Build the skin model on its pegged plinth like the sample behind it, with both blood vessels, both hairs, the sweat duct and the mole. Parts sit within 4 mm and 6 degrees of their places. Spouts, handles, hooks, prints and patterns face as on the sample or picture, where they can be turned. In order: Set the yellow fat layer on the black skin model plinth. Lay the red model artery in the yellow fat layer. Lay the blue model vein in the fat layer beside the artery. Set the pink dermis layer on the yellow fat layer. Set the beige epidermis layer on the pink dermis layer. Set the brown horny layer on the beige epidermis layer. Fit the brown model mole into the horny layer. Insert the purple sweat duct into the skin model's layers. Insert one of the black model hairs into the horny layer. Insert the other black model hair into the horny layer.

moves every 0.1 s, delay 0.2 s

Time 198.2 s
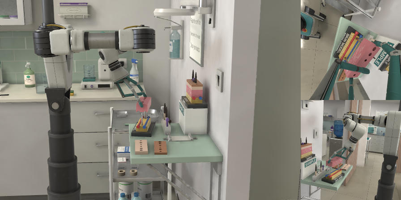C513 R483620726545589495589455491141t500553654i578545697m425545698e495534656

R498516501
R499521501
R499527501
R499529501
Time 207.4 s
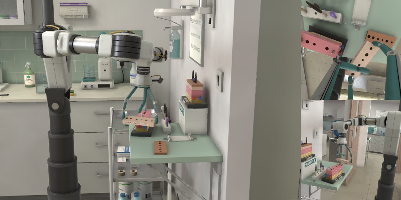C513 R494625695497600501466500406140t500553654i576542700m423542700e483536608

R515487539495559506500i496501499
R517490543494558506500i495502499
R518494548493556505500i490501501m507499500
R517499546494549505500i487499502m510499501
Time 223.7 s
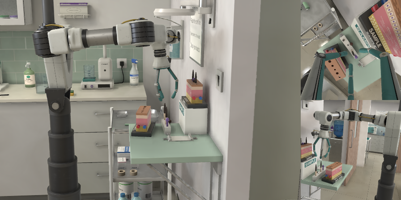C513 R519611733510600499557494418048t500481699i532519700m470517700e494526647

R509519506498442506500t500501500i498499499m501499499
R510528506499448505500t500508498i491495497m508495497
R510538506499458504500t500499501i498498500m502499500
R508545505500472503500t500497501i497498501
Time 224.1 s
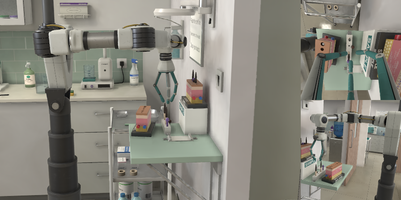C513 R522616734503600500595497470033t500481699i522513699m479512699e494532650

R506548505t500497501i500500501m499501501
R503544503t500499500i498499500m501500500
R501537502
R500528502500500499500
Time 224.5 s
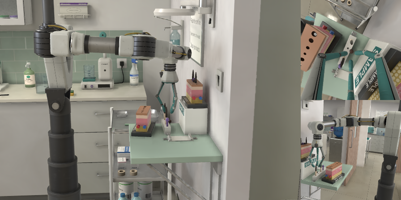C513 R525628736499600500600501499029t500481700i519511699m482510699e495541654

R499521501
R499513501
hold
hold
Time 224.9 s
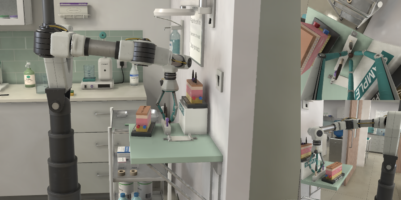C513 R525640736500600500600500500027t500480699i517510699m483510699e494547655

hold
Rt500502500i498499500m501499500
Rt500505500i496498500m503498500
hold
Rt500505500i496498500m503498500
Ri497498500m503498500
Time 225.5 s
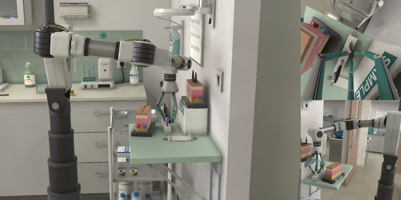C513 R525641736500600500600500500023t500482699i515509699m484509699e494548655

hold
Rt500502499i497498499m502499499
Rt500507498i492496497m507496498
R499496501t500511496i487493495m512493495
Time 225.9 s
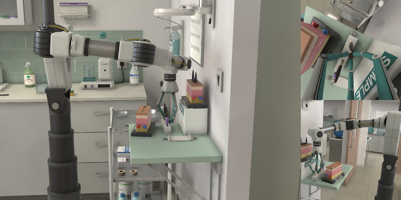C513 R525641736500600500600500500016t500486700i512507699m487508699e494548655

R499488501m513493495
R498477501t500509497i488493495
R495464502
R487455504m512492495
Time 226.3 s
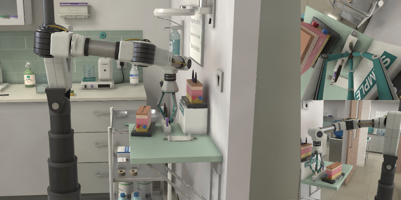C513 R525640736500600500600500500013t500488698i511507699m488508699e494547655

R476448507t500508497
R463448506
R453452503
R446461494e498473480
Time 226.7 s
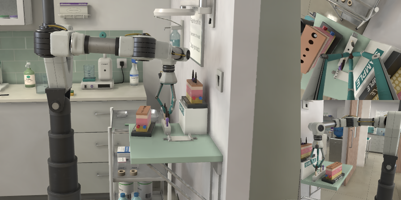C513 R523628737500600500600500500013t500488698i511507699m488507699e495540653

R443470484
R446481473
R452490466
R463500466
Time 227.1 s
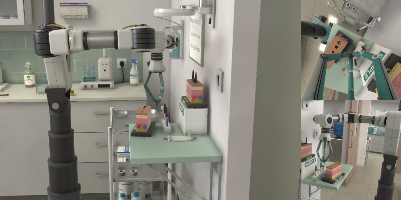C513 R507614735501600500600499500013t500488698i511506699m488507699e494531648

R475507473
R486510484
R493507493
hold
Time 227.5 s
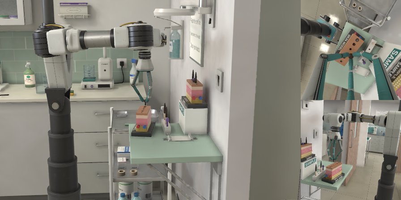C513 R494613724501600500600499500013t500488698i511506699m488507699e493529636

hold
hold
hold
R500503501
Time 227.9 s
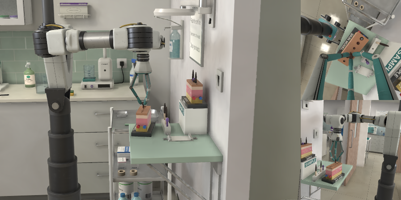C513 R493615722500600500600500500013t500488698i511506699m488507699e492530635

R500507501
R499510501
R499510501
hold
hold
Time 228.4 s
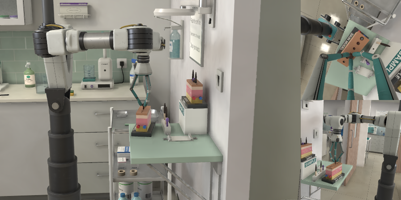C513 R493617722500600500600500500013t500488698i511506699m488507699e492531635

hold
hold
R499502501
R499505501
R499508501
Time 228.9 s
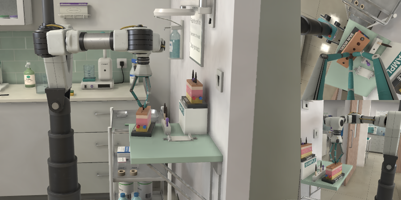C513 R493618722500600500600500500013t500488698i511506699m488507699e492532635

R499508501
hold
hold
hold
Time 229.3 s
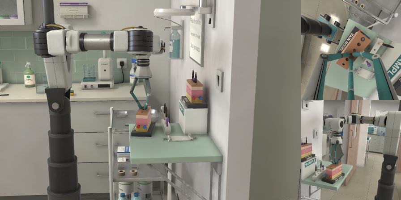C513 R493621722500600500600500500013t500488698i511506699m488507699e492533635

R499500501
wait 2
Rt500504499i494497498m507497498
Rt500501500i500500501m500500501
Rt500499500i501500500m499500500
Rt500498500i501501500m499500500
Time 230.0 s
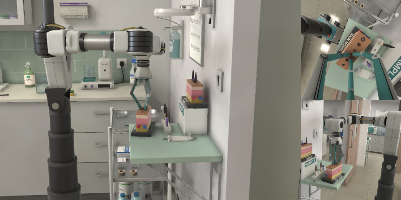C513 R493622722500600500600500500013t500488698i511506699m488507699e492534635

Rt500498499i502501499m498501499
Rt500497500
Ri502501500m498501500
Rt500497501i502501501
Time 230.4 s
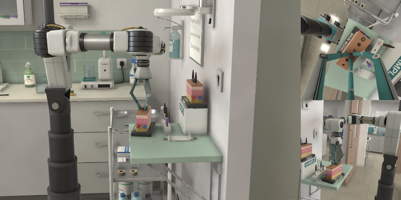C513 R493621722500600500600500500018t500486698i513508699m486508699e492534635

Ri502501501
Rt500498500i502501500
hold
Rt500499500
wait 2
R499491500t500498500i501501500m498501500
R501485497
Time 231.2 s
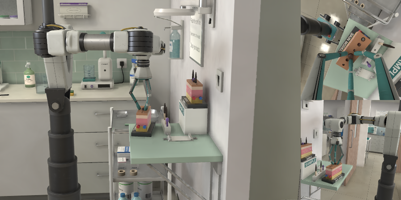C513 R493621722500600500600500500025t500481699i516509699m484509699e492534635

R507481484
R515483469
R529490459
R542498460
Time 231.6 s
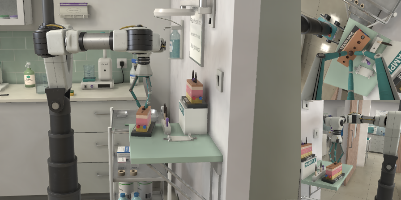C513 R494618720500600500600500500028t500479699i517510699m482510699e492532633

R552510478500498500500
R556519500499495500500
R551527519499494499500
R541531528499494499500
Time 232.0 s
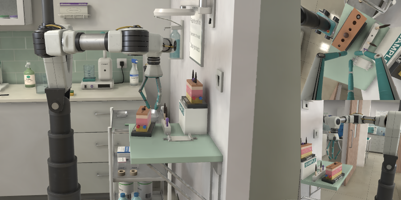C513 R508618709500600501600500501028t500479699i517510699m482510699e489532623

R527533525500495499500
R516531517e505515520
R507526508e502512510
R502520504
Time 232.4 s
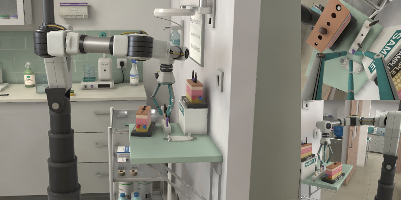C513 R521628716499600500600501508028t500479699i517510699m482510699e492538633

R499512501
hold
R499502501
hold
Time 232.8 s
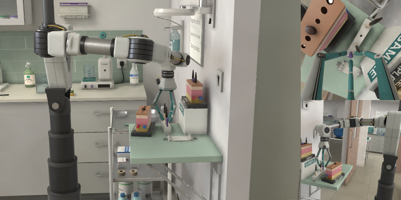C513 R522634718500600500600500508028t500479699i517510699m482510699e493541636

hold
hold
Rt500504500i496498500m504498500
Rt500510500m508496500
R499498502t500505500i497498500m503498500
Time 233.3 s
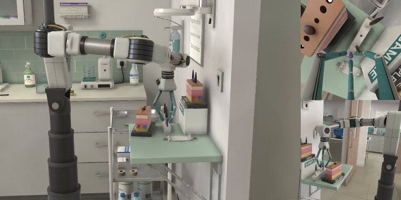C513 R522635717500600500600500508028t500479699i517510699m482510699e493542636

Rt500504500i497497500m503498500
Rt500502500i497498500m502499500
Rt500499500i501500500m499500500
Rt500503499i495498498m505497498
Rt500507497i490494496m510494496
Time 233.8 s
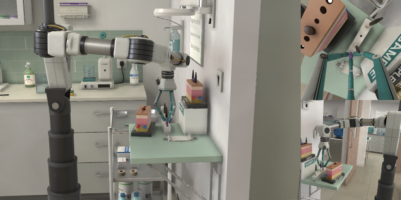C513 R522634718500600500600500508015t500487699i513507699m488507699e493542636

Rt500511496i486492495m514492495
Rt500510497
hold
hold
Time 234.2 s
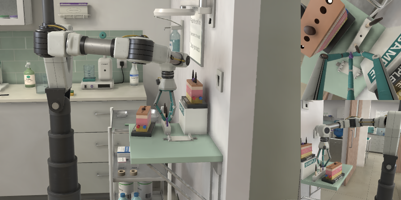C513 R522634718500600500600500508012t500488698i511507699m489506698e493542636

R499493501
R499485501m512494495
R498475501
R496468502
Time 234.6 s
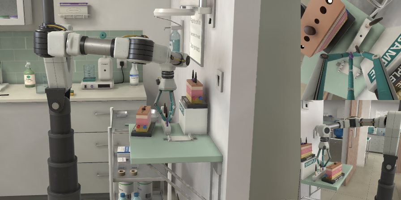C513 R522634718500600500600500508011t500489698i511507699m490506698e493542636

R487460505500498500500
R476453508500496500500
R464450513500491500500
R456452516499486501500
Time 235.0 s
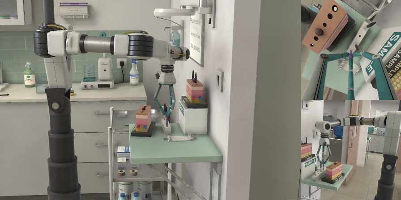C513 R521625718500600500600500509011t500489698i511507699m490506698e493537635

R451459520499483501500
R450467522499482501500
R457479519500486501500
R466489515500490501500
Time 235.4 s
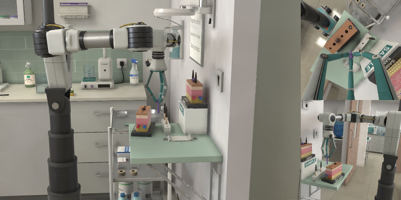C513 R509610722500600500598500521011t500489698i511507699m490506698e492529635

R479496509
hold
hold
hold
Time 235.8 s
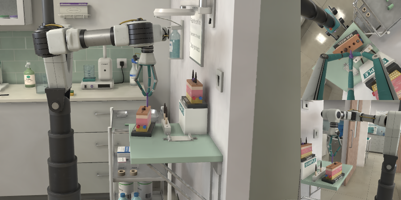C513 R497605727500600500594500534011t500489698i511507699m490506698e493526639

hold
hold
R495501502500500499500
R492502503501500498500
R490504503
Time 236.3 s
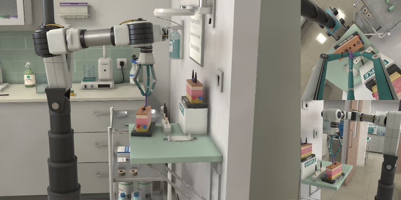C513 R496605727499600500594501534011t500489698i511507699m490506698e493526639

R491506503502500498500
R494507502
R496507501
R498505501
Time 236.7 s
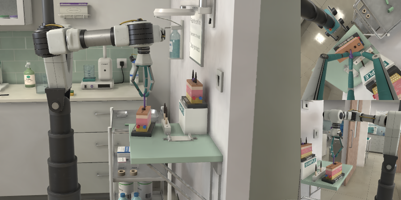C513 R494607728501600501594498534011t500489698i511507699m490506698e493527639

hold
hold
hold
hold
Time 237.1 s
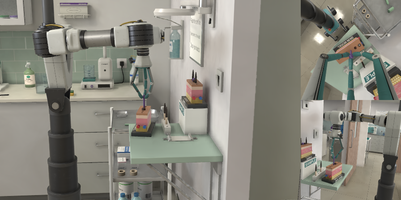C513 R493609728501600502594498534011t500489698i511507699m490506698e493528638

R499505501
R499511501
R499518501
R499522502
R499523502
R499523502e501511502
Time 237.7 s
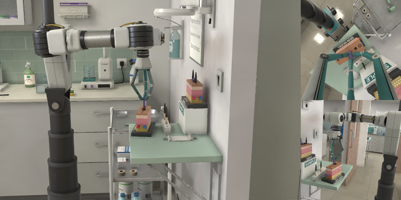C513 R493612728501600502594498534011t500489698i511507699m490506698e493530638

R499519501e501509501
R499515501e500506500
hold
R499504501
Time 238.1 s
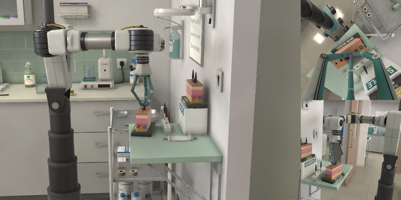C513 R494619728501600502594498534011t500489698i511507699m490506698e493533639

hold
hold
hold
Rt500506498i490494496m510495497
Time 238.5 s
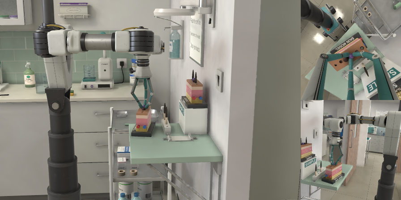C513 R494621728501600502594498534011t500489698i511507699m490506698e493534639

Rt500502499i497498499m503498499
Rt500499500i501500500m499500500
Rt500499500i501501500m499501500
Rt500498500i502501500m499501500
Rt500498500i502501500m498501500
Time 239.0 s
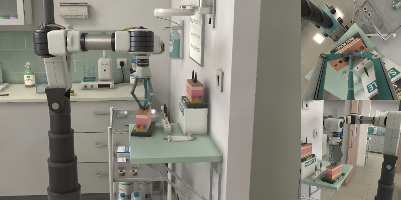C513 R494621728501600502594498534013t500488699i512507699m489506699e493534639

Rt500498500
Rt500497500m498501500
Ri501501500m498501500
Rt500498500
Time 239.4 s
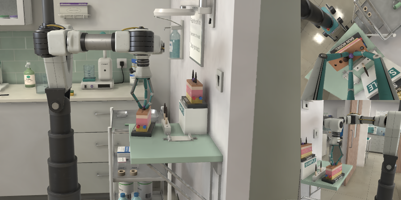C513 R494621728501600502594498534019t500484699i515508699m486508699e493534639

Rt500499501
Rt500499501m499501501
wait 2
R499492501m501500500
R500485503t500501500
R508479510
R517479519
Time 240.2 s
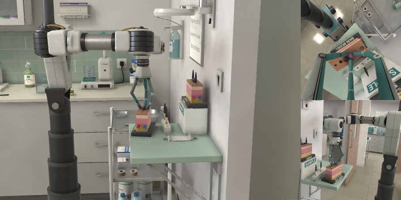C513 R494621728501600502594498534023t500482700i515509699m484509700e493534639

R531485529499500500500
R542493536499500501500
R549503538498500501500
R551511536
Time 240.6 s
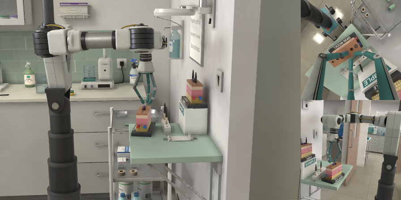C513 R498615732501600502594498534022t500483700i515509699m485509700e494531643

R546518529499500500500
R537523521
R523526512
R511526506
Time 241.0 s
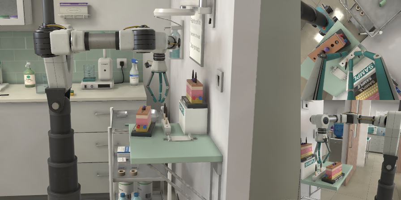C513 R514617744499600500594501534022t500483700i515509699m485509700e495534658

R502523502
R499518501
R499511501
hold
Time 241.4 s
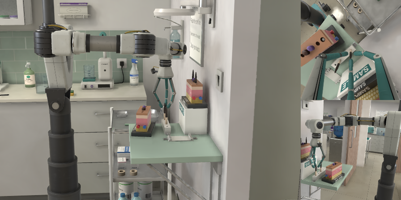C513 R520626747500600500594500534022t500483700i515509699m485509700e494540662

hold
hold
hold
Rt500505500i497498501m505497500
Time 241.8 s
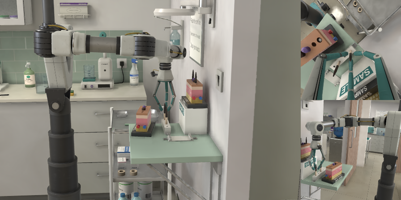C513 R520629747500600500594500534022t500483700i515509699m485509700e494541662

hold
Rt500505500i496498500m505497500
Rt500505500i495497500m504497500
Rt500501499i498499499m501499499
Rt500505498i493496497m507496497
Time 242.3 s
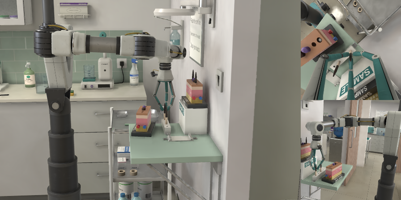C513 R520629747500600500594500534012t500488700i512507700m490506700e494541662

Rt500509497i489493495m512493495
Rt500511497i486492495m514492495
hold
Ri487492495
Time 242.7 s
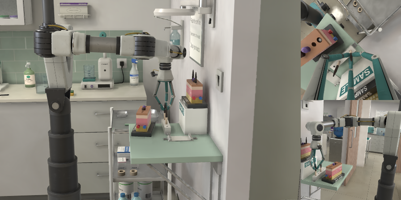C513 R520629747500600500594500534006t500492699i509505699m493504699e494541662

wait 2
R498493500
R498485500
R498475500
R497467499
